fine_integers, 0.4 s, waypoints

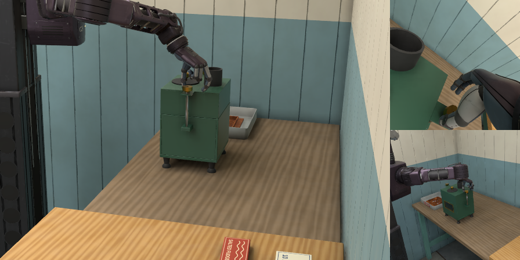R 496 -254 274, 0 0 -100, 94 -35 0, 49, tips 12 4 105, 20 66 106, 5 66 106, -8 33 56, -18 33 50. Base. Camera 513 -1968 683, -1 95 -30, 100 2 3
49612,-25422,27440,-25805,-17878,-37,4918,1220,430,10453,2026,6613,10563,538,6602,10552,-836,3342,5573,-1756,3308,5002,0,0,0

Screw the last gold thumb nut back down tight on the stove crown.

51367,-27349,27401,-25818,-17870,-64,3531,1303,1870,10381,2028,6594,10561,534,6584,10548,-841,3390,5538,-1727,3312,5022,4,-2,-1
